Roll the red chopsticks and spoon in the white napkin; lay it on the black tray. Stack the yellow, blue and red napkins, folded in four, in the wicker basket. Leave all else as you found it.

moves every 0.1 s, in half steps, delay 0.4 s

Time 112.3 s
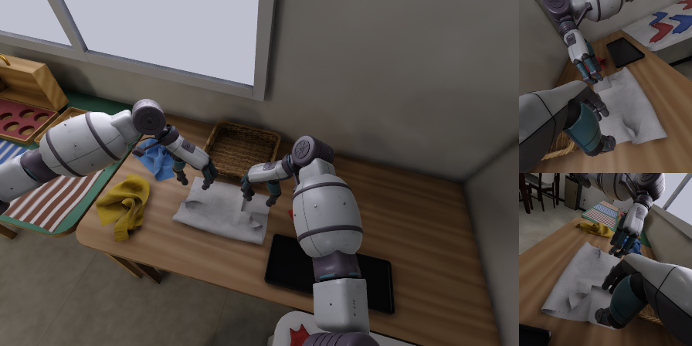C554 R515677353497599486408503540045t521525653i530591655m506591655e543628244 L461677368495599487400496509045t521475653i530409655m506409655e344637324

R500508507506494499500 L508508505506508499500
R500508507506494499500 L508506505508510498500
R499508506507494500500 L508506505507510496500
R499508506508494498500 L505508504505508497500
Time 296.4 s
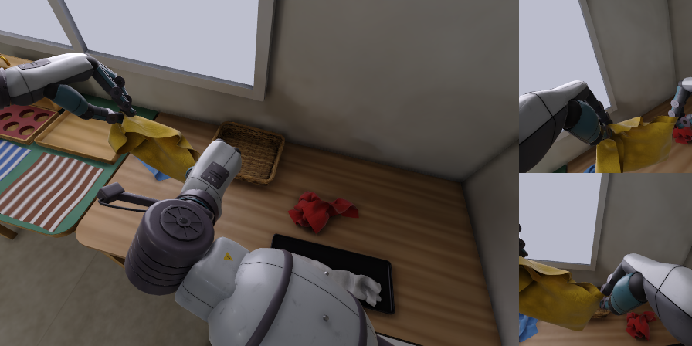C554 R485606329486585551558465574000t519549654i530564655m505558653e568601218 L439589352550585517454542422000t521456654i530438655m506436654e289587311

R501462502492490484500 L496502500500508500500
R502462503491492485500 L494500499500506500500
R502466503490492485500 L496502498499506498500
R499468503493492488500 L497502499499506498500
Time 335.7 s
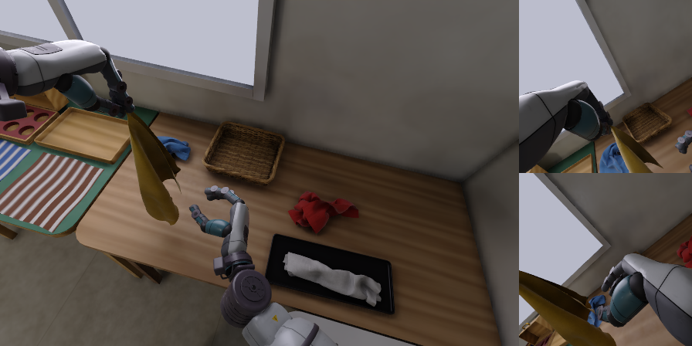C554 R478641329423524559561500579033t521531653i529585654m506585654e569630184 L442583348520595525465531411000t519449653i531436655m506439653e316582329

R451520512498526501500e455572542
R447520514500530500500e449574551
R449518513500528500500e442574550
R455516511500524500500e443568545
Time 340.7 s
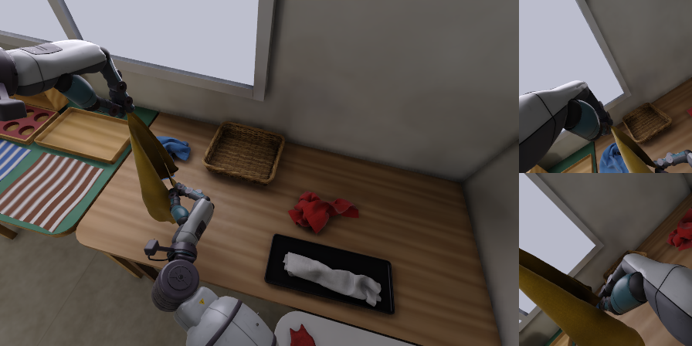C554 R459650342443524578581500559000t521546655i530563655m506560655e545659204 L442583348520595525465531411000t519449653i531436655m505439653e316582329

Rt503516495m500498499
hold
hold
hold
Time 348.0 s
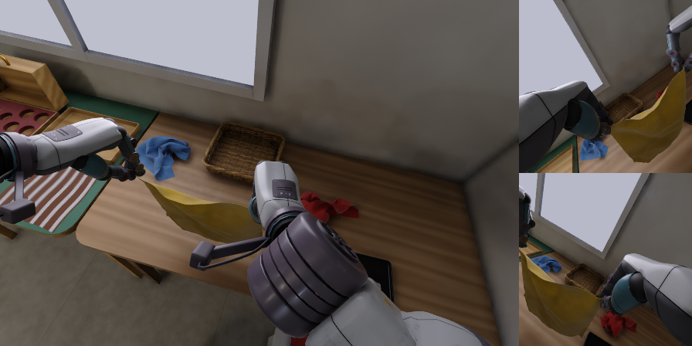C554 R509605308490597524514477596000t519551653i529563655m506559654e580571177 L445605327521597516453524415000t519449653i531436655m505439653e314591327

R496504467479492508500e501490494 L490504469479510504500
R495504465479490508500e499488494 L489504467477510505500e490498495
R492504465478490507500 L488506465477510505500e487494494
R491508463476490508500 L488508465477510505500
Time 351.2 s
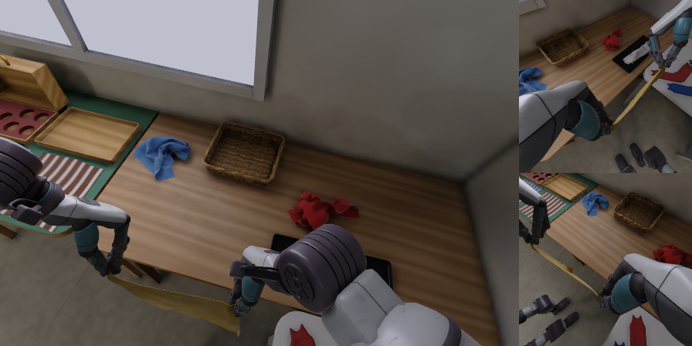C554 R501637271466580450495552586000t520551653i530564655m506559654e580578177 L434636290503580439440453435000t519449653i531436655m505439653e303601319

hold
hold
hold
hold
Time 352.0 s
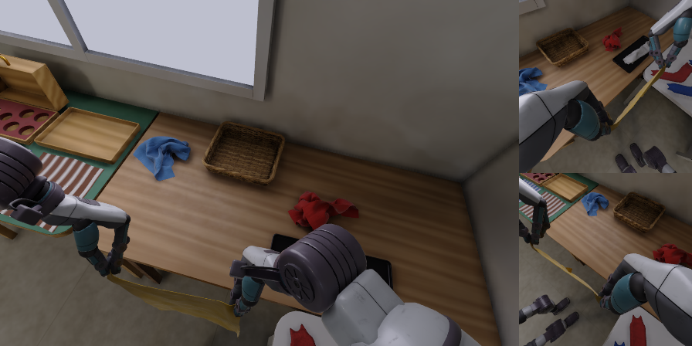C554 R501637271466580450495552586000t520551653i530564655m506559654e580578177 L434636290503580439440453435000t519449653i531436655m505439653e303601319

hold
hold
hold
R503502512503500498500 L503502512503500498500
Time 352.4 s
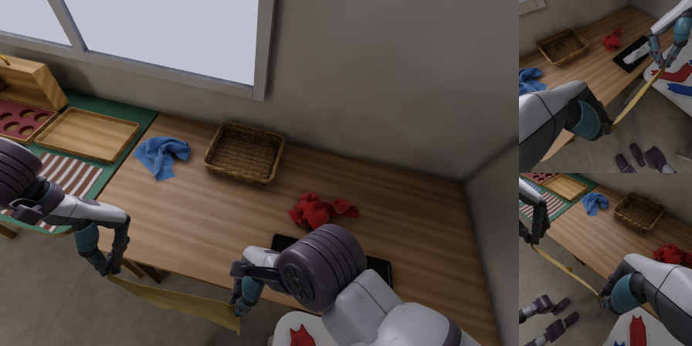C554 R501637271466580450495552586000t520551653i530564655m506559654e580578177 L434636290503580439440453435000t519449653i531436655m505439653e303601319

R506504525510500496500 L507504526508500497500
R508506532512500497500 L508506532512498497500
R508506532512500497500 L509508530512498497500
R507508531512500497500e500498507 L509508530512500497500
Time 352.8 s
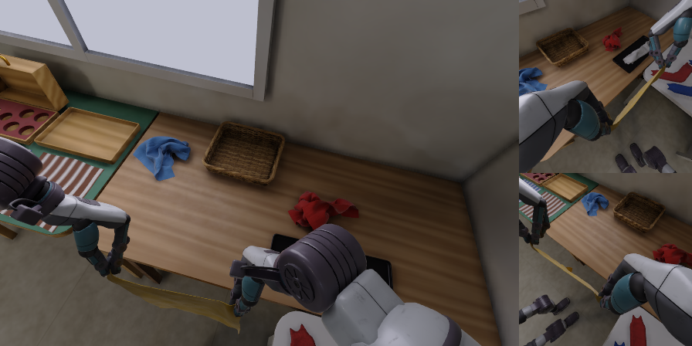C554 R501637271466580450495551586000t520551653i530564655m506559654e580578177 L434636290503580440440453435000t519449653i531436655m505439653e303601319

R507508531512500497500 L510508531513500494500
R508508532514500496500 L509508534513500494500
R509510534514500496500 L509510534514500496500
R509512534514500496500 L509512534514500496500
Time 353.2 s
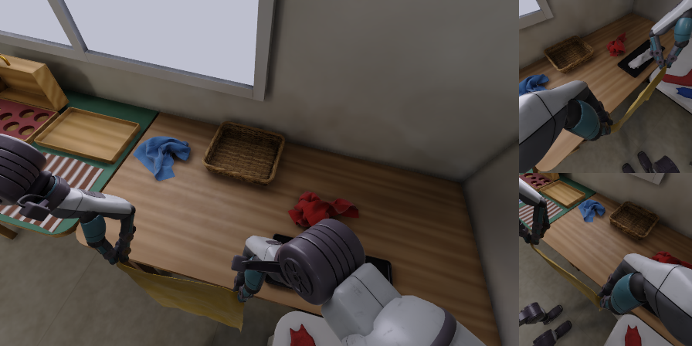C554 R502638278468584457496544590000t520551653i530564655m506559654e580578179 L436638297505584446440460431000t519449653i531436655m505439653e303602319

R511512536514502496500 L511514536514498496500
R511514536512502497500 L512516538512498497500e498500501
R510518539511500498500 L512518538508500497500
R510522539508500497500 L510520539508500497500
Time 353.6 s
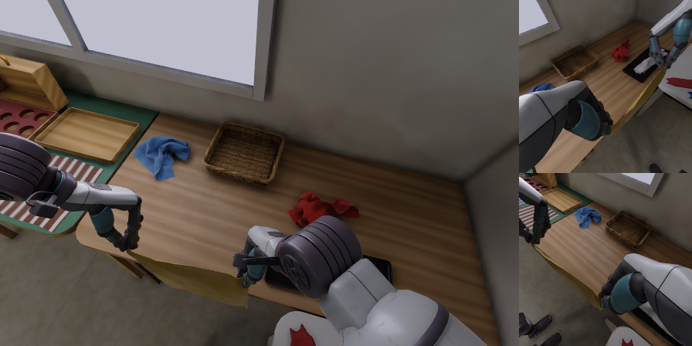C554 R504640286470589465497536593000t520551653i530563655m506559654e580579181 L438640304508589455438468428000t519449653i531436655m505439653e303603319

R510522539506500499500e498504520 L510522539506500499500
R513524539506500499500e496506524 L511524540508500497500
R511524540508500497500e496508524 L513526539508500497500
R511528540508500497500 L513526539508500497500
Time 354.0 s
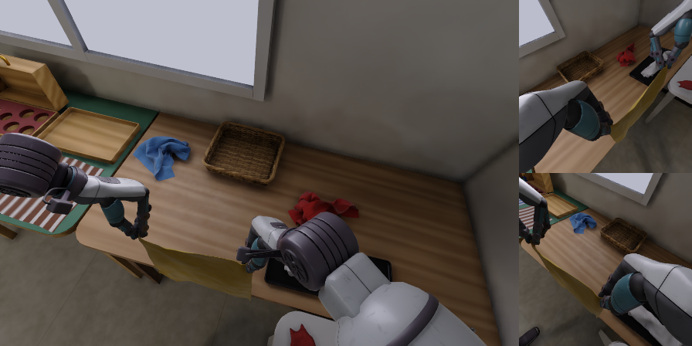C554 R507643294472592472498528596000t520551653i530563655m506559654e580581183 L440644313509592461438475426000t519449653i531436655m505439653e304603319

R511528540508500497500 L513526539506500499500
R511524540508500497500 L511524540506498499500
R510524539508500497500 L510524539508498497500
R512524538506500499500 L510522539
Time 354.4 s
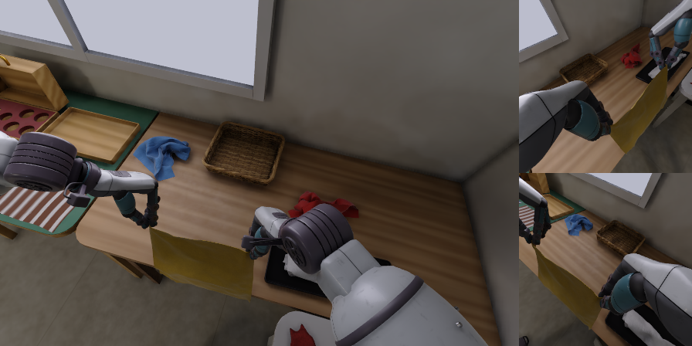C554 R509649302473593476498524597000t520551653i530563655m506559654e579582189 L442649321511593466438479425000t519449653i531436655m505439653e305605320

R510522539506502499500 L512522538505500497500
R512520538e494502525 L512520538505500497500
R511520536504500500500 L511520536506500499500
R508516535506500499500 L511518536
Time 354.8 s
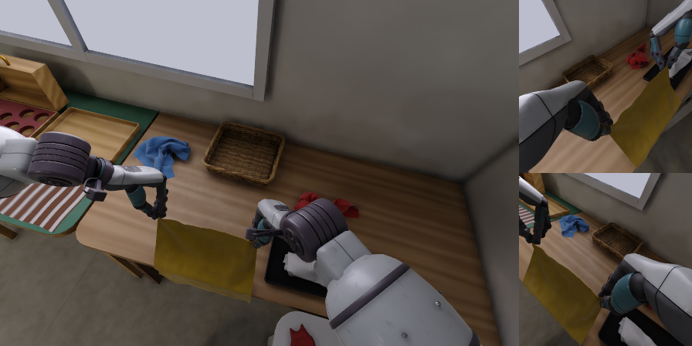C554 R511654311475595481498520598000t520551653i530563655m506559654e578586193 L445654330512595470438483423000t519449653i531436655m505439653e306608320

R508518532 L509518534503500498500e507504503
R510518531504500500500 L508516532503500498500e507500503
R510516531506500499500 L507516531504500500500
R510516531 L509516530504500500500
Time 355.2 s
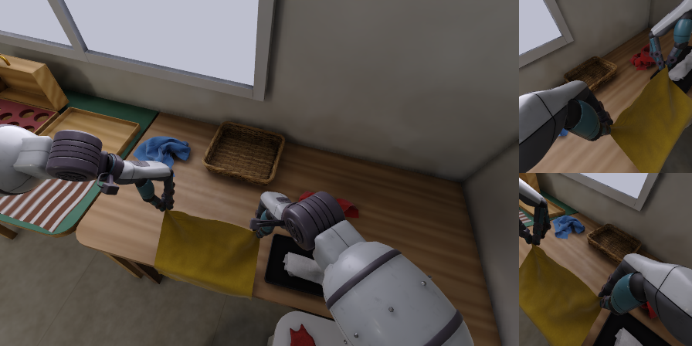C554 R514658319475595484499517599000t520551653i530563655m506559654e577587199 L447658338513596473438487423000t519449653i531436655m505439653e308611320

R507516531503500498500 L509516530504500500500
R506516529503500498500 L509514530503500498500
R507512526504500500500 L507514526503500498500
R505506516 L503508517
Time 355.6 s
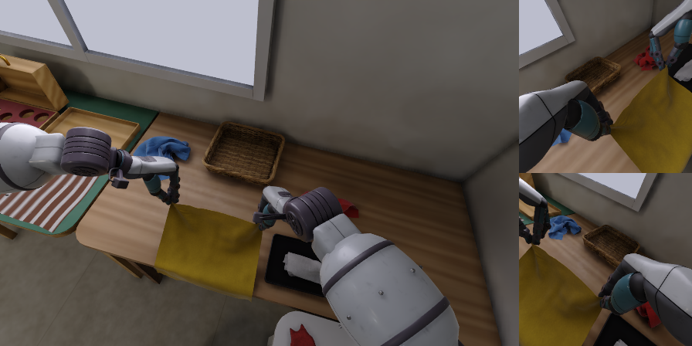C554 R516662326476596487499514599000t520551653i530563655m506559654e575589203 L449662345513596475437489423000t519449653i531436655m505439653e310611321

R501502506
L500498500502498499500
hold
hold
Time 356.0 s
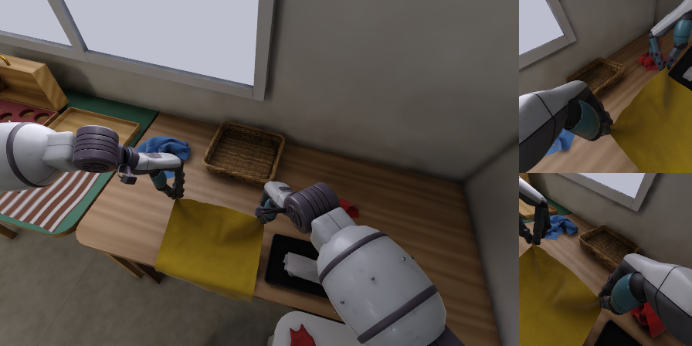C554 R517665332476596488499512599000t520551653i530563655m506559654e574592207 L451665351514596477437491423000t519449653i531436655m505439653e312613322

hold
hold
R502500499
hold
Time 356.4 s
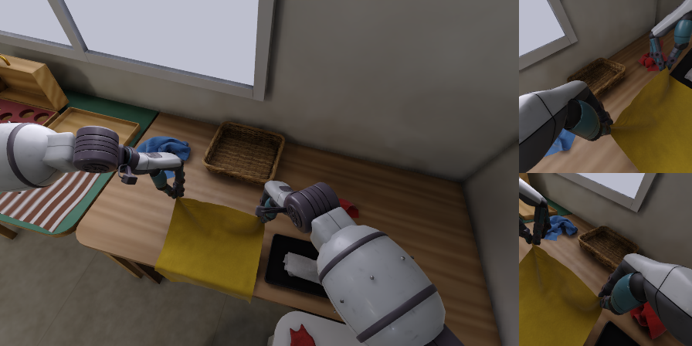C554 R517665332476597489499511599000t520551653i530563655m506559654e574592208 L451665351515597478438492422000t519449653i531436655m505439653e312614322

hold
hold
hold
hold
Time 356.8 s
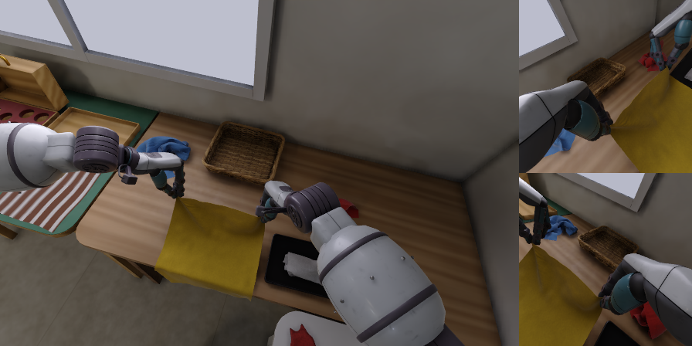C554 R518665332476597489499511599000t520551653i530563655m506559654e574592207 L451665351515597478438492422000t519449653i531436655m505439653e312614322

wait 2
R504502510502500499500 L503502508
R504504518 L505504516
R505506523502500499500 L507506522502500499500
R507508522502500499500 L508508524504502500500
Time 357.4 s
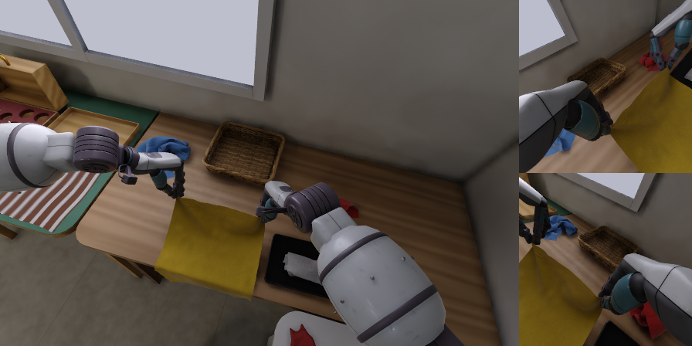C554 R518665332476597489499511599000t520551653i530563655m506559654e574592207 L451665351515597478438492422000t519449653i531436655m505439653e312614322

R508508524 L508508524
R506506525504500500500e494498518 L508506524502500499500
R507506526e494498518 L507506526503498498500e508498505
R508506528503500498500 L508508528
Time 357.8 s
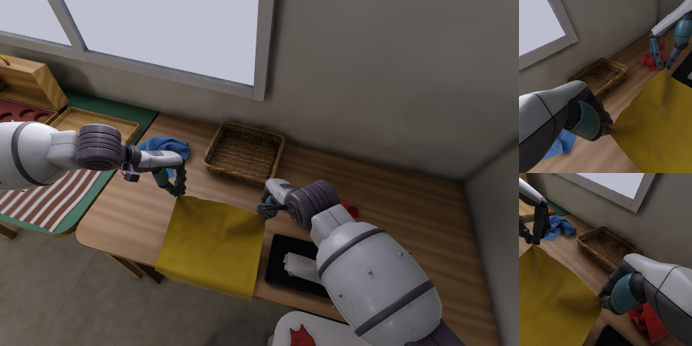C554 R518666335477597490499510599000t520551653i530563655m506559654e573593210 L451666354515597479438492422000t519449653i531436655m505439653e314614322

R508506528503500498500 L509506530504500500500
R508508528 L509508530
R509508530504500500500 L511508529503500498500
R507508531 L508508528503500498500
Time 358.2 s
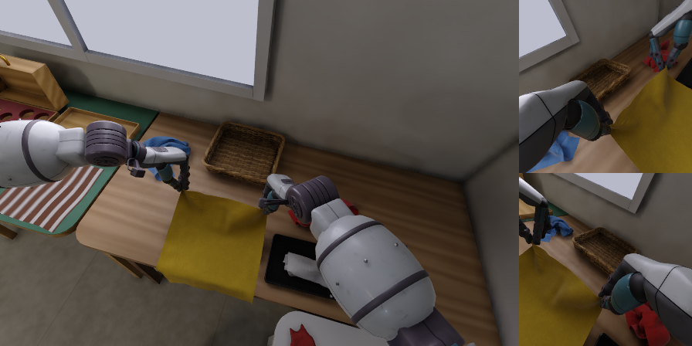C554 R520667340477597492499508600000t520551653i530563655m506559654e572593213 L453667359515597481437494422000t519449653i531436655m505439653e316615323

R508508528504502500500 L507508526504500500500
R505506527 L507506526504500500500
R508506524503500498500 L508506524
R507506522 L508506524503500498500
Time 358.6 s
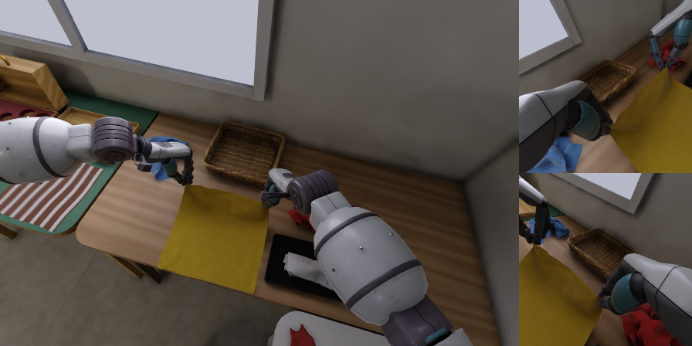C554 R522669347478597493499507600000t520551653i530563655m506559654e570595217 L455669365516597483437496422000t519449653i531436655m505439653e319616324

R505506520503500498500 L508504521
R504506518e494498513 L504504518
R503502512 L503502512
hold
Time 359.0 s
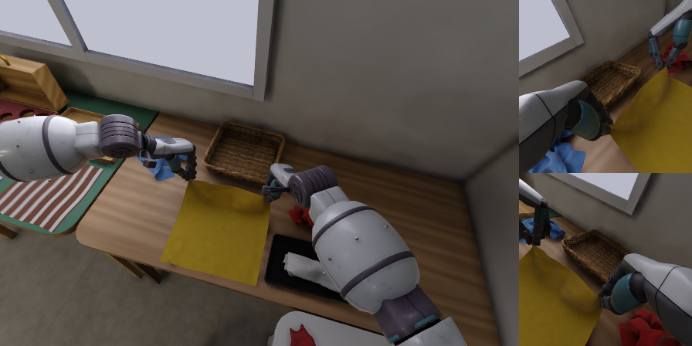C554 R523670352478598496499504600000t520550653i530563655m506559654e568597221 L456670371516598485437498422000t519449653i531436655m505439653e321617325

R500500500
hold
hold
hold
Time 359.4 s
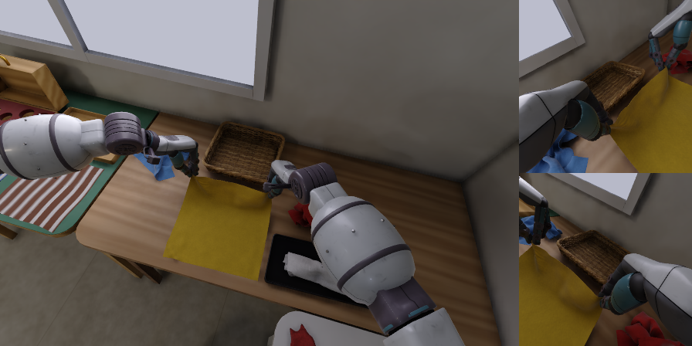C554 R524671356479598497499503600000t520550653i530563655m506559654e566597224 L458671375517598486437499422000t519449653i531436655m505439653e323617326

R496490486504500500500 L496492486504500500500
R493482474509502499500 L494482471511500498500
R494476464512502497500 L492476460512500497500e473490491
R491476463511502495500 L492476460512500497500
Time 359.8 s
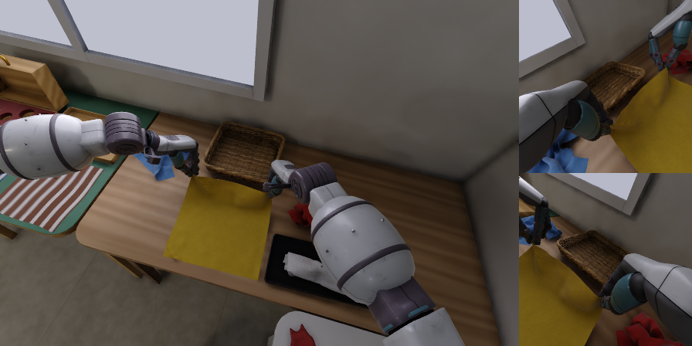C554 R524671356479598497499503600000t520550653i530563655m506559654e566597224 L458671375517598486437500422000t519449653i531436655m505439653e323618326

R491480463511502495500 L490480461511500498500
R491486463511502498500 L490486461511500498500
R493492462511500498500 L491492459512500497500
R492496458512502497500 L490494454514500496500
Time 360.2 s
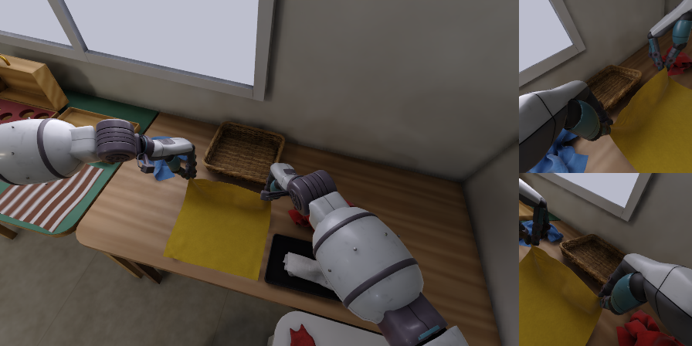C554 R523668351481598504501496600000t520550653i530563655m506559654e569596218 L457668369518598493437506422000t519449653i531436655m505439653e319617324

R489500452514502496500e516508446 L488498451515500498500
R488500451514502496500 L488500446515500498500
R488500451516502495500 L487502445517500497500
R489504448516502495500 L488502444517500497500e478508483
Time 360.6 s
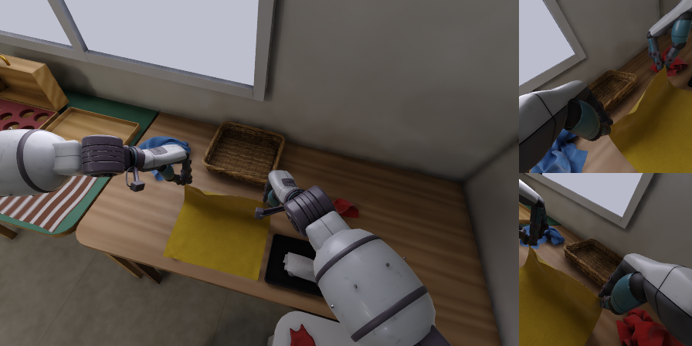C554 R522665344484598512501488599000t520550653i530563655m506559654e573596208 L455665361520598502437514423000t519449653i531436655m505439653e314616322

R488502446517502497500 L488502444517500497500
R489502448517502497500 L488502444517500497500
R489510448514502496500 L488510444517500497500
R488514451514502496500 L488514446515500498500
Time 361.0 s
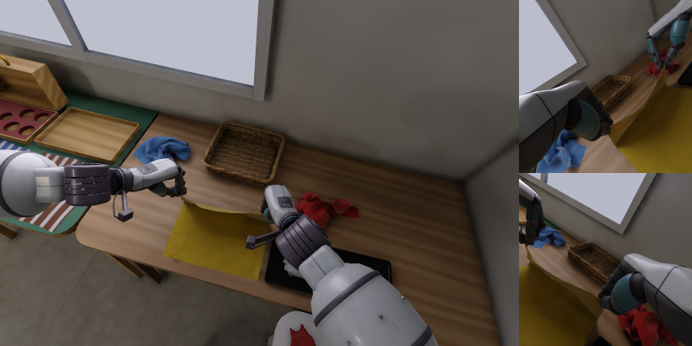C554 R519665334488597523503477597000t520550653i530563655m506559654e576599196 L452665350522597514438525426000t519448653i531436655m505439653e308619318

R489524452514502496500 L487522449515500498500
R489530455514502496500e495536447 L488528451515500498500e490528480
R490532457514502496500e492536449 L491534451514500496500e493530481
R491532459514502496500e490536450 L491534456514498496500e495532480
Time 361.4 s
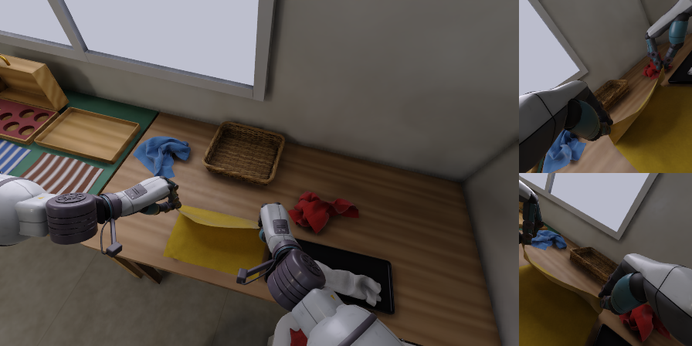C554 R517665323492594534503466594000t520550653i530563655m506559654e577606182 L450666339525594525439535429000t519448653i531436655m505439653e305622314

R489532460514502496500e490534450 L491530456514500496500
R490530461514502496500 L491528459512500497500
R491528463512502497500 L490528461511500498500
R493526466511502498500 L491526463511500498500
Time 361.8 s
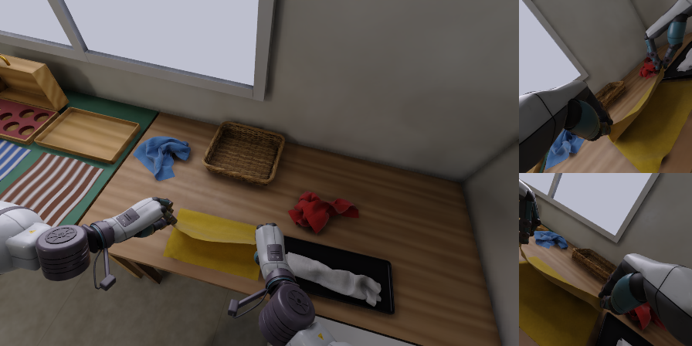C554 R515671314495590544503456590000t520550653i530563655m506559654e576613171 L448671329527590535440544433000t519448653i531436655m505439653e302628309

R493526469511502498500 L492526465511500498500
R494528471510502496500 L493528466511498498500
R494528471510502496500 L493526469511498498500
R495524473508502497500 L495524473511500498500
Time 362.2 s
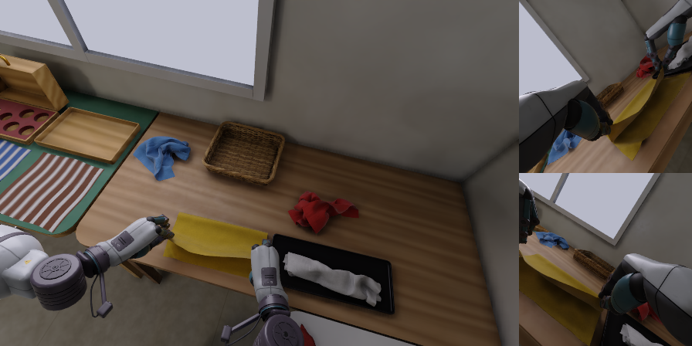C554 R513677306498585552503448585000t520550653i530563655m506559654e574620161 L446677321529586543441551438000t519448653i531436655m505439653e301634305

R497516483506500499500 L497516483
hold
hold
hold
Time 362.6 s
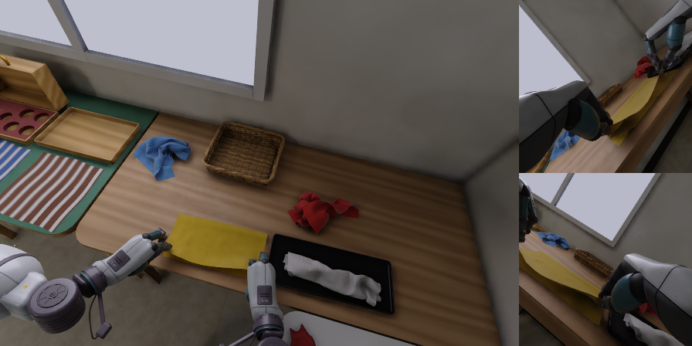C554 R512682300501582558503442582000t520550653i530563655m506559654e571626153 L444682314529582550442557442000t519448653i531436655m505439653e301641300

L500500500
hold
Rt503515495i499489496m500497498 Lt504486495i498512495m501502499
Rt503506497i500497499m500504500 Lt503494497i499504498m500496500
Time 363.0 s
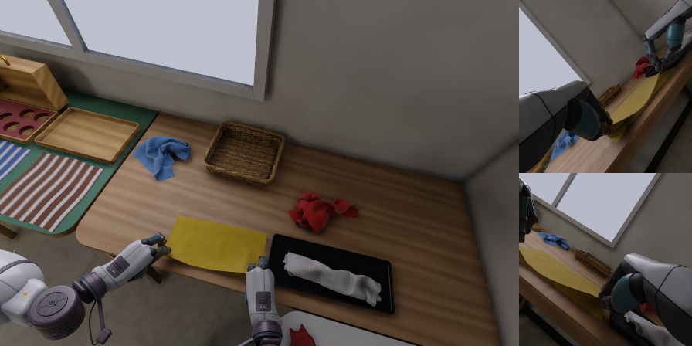C554 R512683299501581559503441581000t520550653i530563655m506559654e570627151 L444684313530581551442558443000t519448653i531436655m505439653e300643298

R499502498t502494499i500509500m500514502 L500502500t503507500i499492500m500490501
Rt502488500i500514501m499519501 Lt503514500i500488499m500483502e503496505
Rt502487500i500518500m500515500 Lt503516500i500482500m500486501
Ri500512499 Lt501510500i500489499
Rt500497500i500505499 Lt500504500i500496500
hold
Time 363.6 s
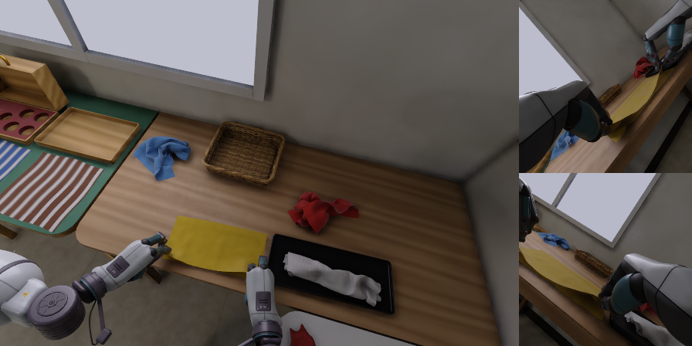C554 R512684299501581559503441581000t519548653i530564655m506563654e569627151 L444684313530581551442558443000t519449652i530435655m506435653e300643298

Ri500499500
L499500498i500501500
L501502497t500499500
R499502498 L501502497
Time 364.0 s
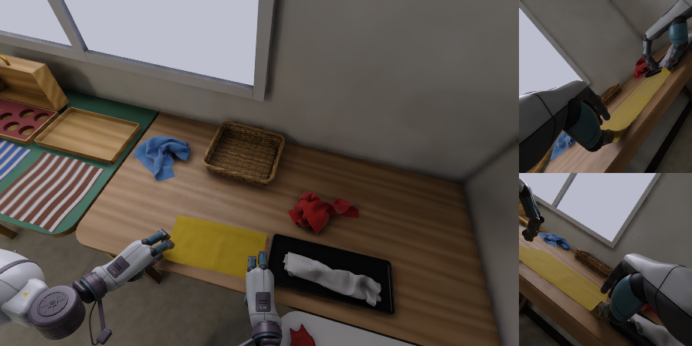C554 R512684299501581559503441581022t521536653i530580654m506578654e569627151 L444684313530581551442558443023t522464653i530420654m506421654e301642299

L499502498
R501502497 L499502498
R501502497
hold
hold
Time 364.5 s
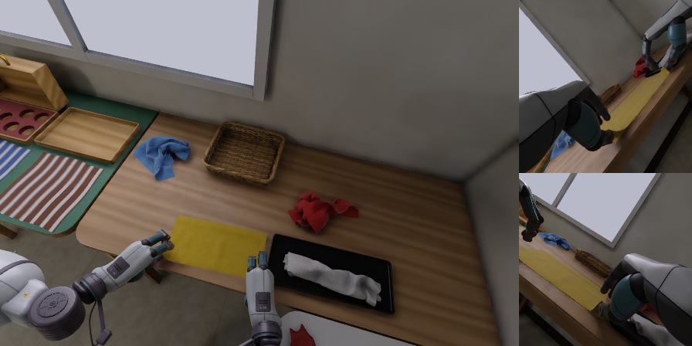C554 R512684298501581559503441581021t521537653i530579654m506578654e569627151 L444684312530581551442558443022t522463653i530421654m506421654e301642299

R497498488 L493498485
R496494474e504484483 L487496475
R498490473498500501500 L485490476498502501500
R500486481496500500500 L487486487498502504500
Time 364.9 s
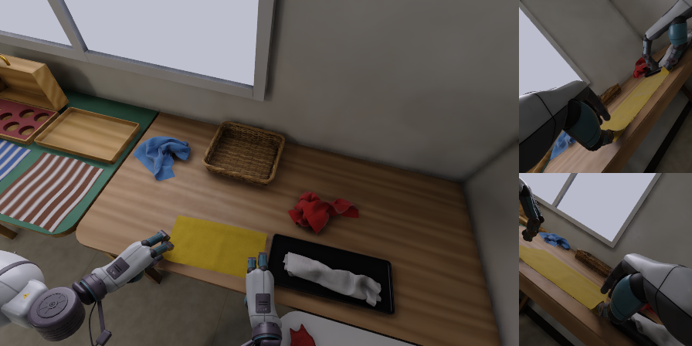C554 R512684298501581559503441581021t521537653i530579654m506578654e569628150 L444684312530581551442558443021t522463653i530421654m506421654e301642298

R503480493491500501500 L489482497494504506500
R503476498488500500500 L492482505492508505500
R504468500487500498500 L494480506492508505500
R503464498487500498500 L495486503
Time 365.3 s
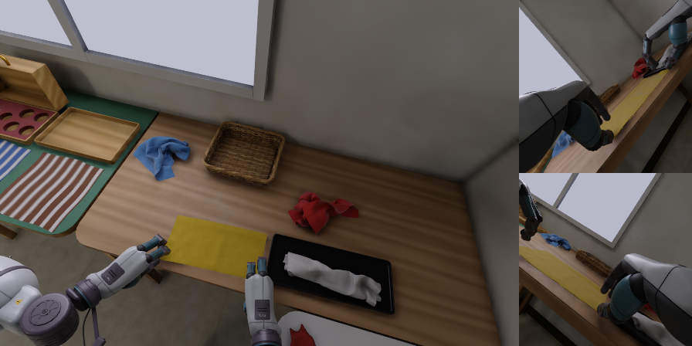C554 R511683294501581559503441581021t521537653i530579654m506578654e570625147 L442683308530581550441557443021t522463653i530421654m506421654e299642297

R501474497
hold
R500500500498498501500
hold
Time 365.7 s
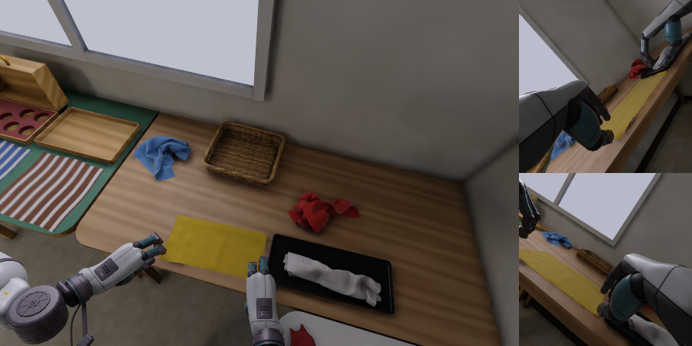C554 R512678293501585553503447585021t521537653i530579654m506578654e572619148 L440680308529584545437552443021t522463653i530421654m506421654e296636299

R501500502500500500500
hold
hold
R507490500500502507500t500498500i500502500m500503500 L508496509496508505500t500503500i500497500m500498500
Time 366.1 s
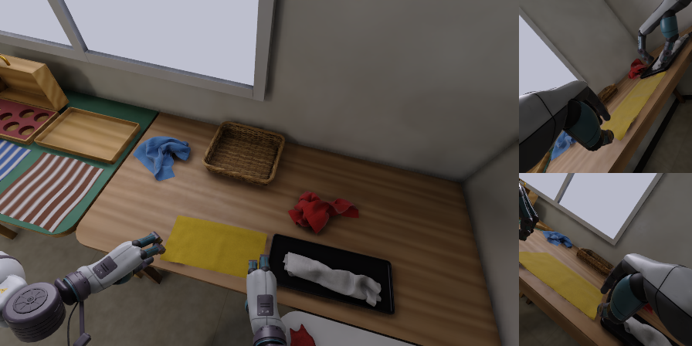C554 R512675292501587550503450587021t521537653i530579654m506578654e573616149 L440679308528585545436552443021t522463653i530421654m506421654e296636299

R513478502498502515500t500494500i500506500m500506500 L518490517494516509500t500506500i500494500m500494500
R517472501497502518500t500493500i500508500m500508500 L522486524495520510500t500509500i500491500m500491500e505456530
R515474502497502518500t500494500 L524488523493522511500t500511500i500490500m500489500
R518474503495504519500 L525488522493524511500t500512500i500489500m500489500
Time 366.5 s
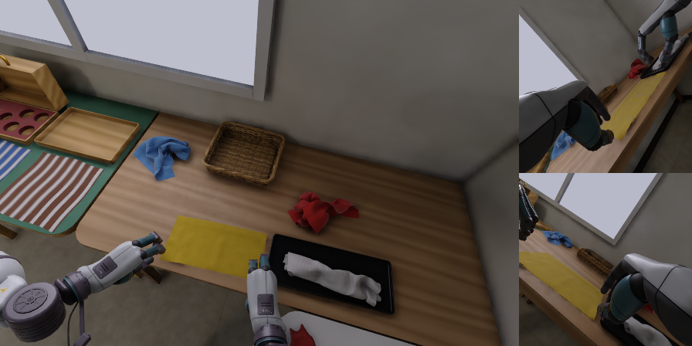C554 R512675293501587550503450587021t521537653i530579654m506578654e573616149 L440679308529585545436552443021t522463653i530421654m506421654e296636299

R519472505497504521500 L526486519493524511500t500511500i500490500m500490500
R522470505497504521500 L528488518492524514500i500493500
R522472505498504523500 L532490518492526514500
R522470505496504524500 L534494517492528514500
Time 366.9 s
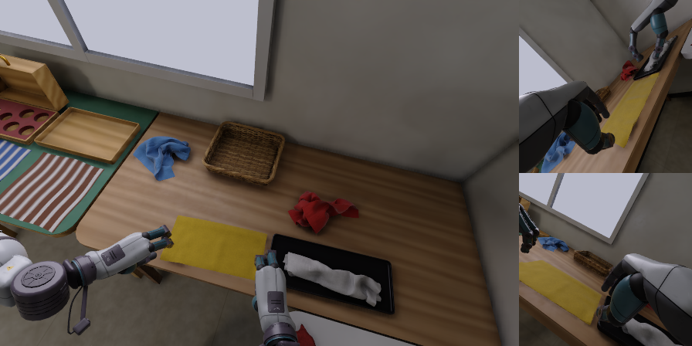C554 R514670293491587548510452587035t521530653i530586654m506586654e574612147 L444677312527589537426544450039t522471653i530412654m506412654e297628305

R524470504494504525500 L535496514490528514500
R528468506495504526500 L540496511491528515500
R529470508495506529500 L543500509491528515500
R530470510496506531500 L550502504491530515500e563464548
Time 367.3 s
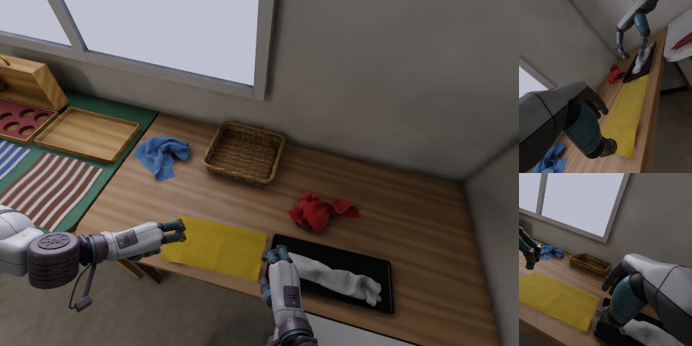C554 R518664294479586547520457588037t521529653i530587654m506587654e575607144 L450675316524593528414534462059t521482653i530403654m506402654e301621311

R531470509496506531500 L552504503489530516500
R531470509496504531500 L553504502491528515500
R530470510496504531500e504470500 L551506499491526515500
R528474511495506529500e505470504 L546508498491526515500
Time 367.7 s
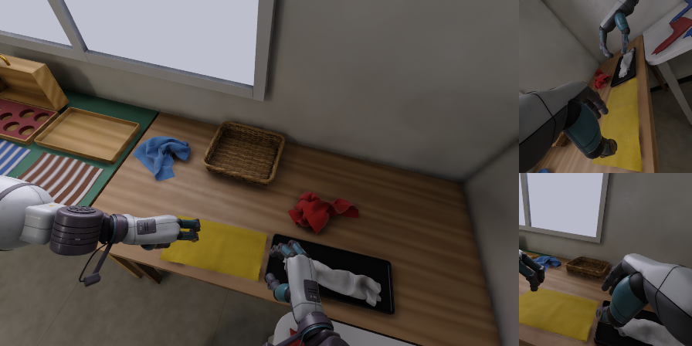C554 R523657295464582544530465589037t521529653i530587654m506587654e576601143 L458674317519596518405523479059t521482653i530402654m506402654e310615320

R524476509495506529500 L541508498491526515500
R521480508495504526500 L534510498491526512500
R517482508495504526500 L528510496493522511500
R513486506497504525500 L520516497495516508500
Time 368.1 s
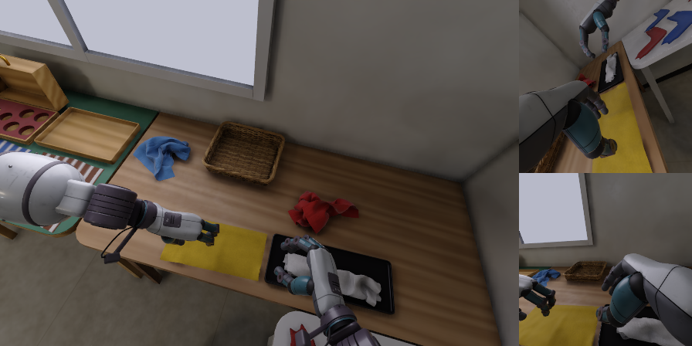C554 R528651297448574543540476588037t521529653i530587654m506587654e576596142 L468675318511599509401511498059t521482653i530402654m506402654e325609329

R510488505496504524500 L514524496496510505500
R509490504496504524500 L510534496498504504500
R507490503497504521500 L508536497499502503500e518510503
R506496501497504514500 L504526500500502500500
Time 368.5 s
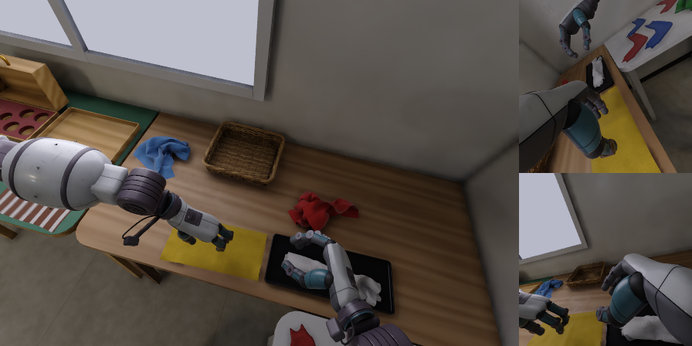C554 R533646299436563543547488588037t521529653i530587654m506587654e577592143 L476677317502600502401502516059t521482653i530402654m506402654e338605334

R503498501
L500498500500500500500
hold
hold
